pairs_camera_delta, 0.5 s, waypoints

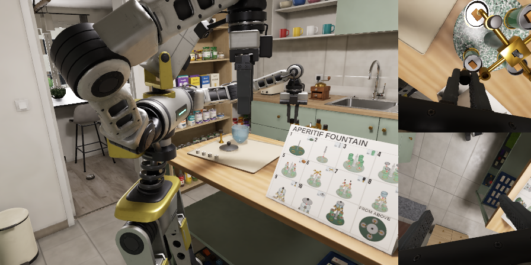R 88 -60 507, 5 96 29, 23 -29 93, 110. L 410 -56 1186, 3 96 28, 95 6 -31, 17. Base. Camera 555, -5 -96 -29

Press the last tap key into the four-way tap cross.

R: position x=+0 y=+0 z=+0 rotation rx=+0.1 ry=+0.0 rz=+0.0 | L: position x=+39 y=+3 z=-20 rotation rx=+0.6 ry=+2.1 rz=-0.3 grip=-4 | base forward=+0 left=+0 turn_left=+0.0
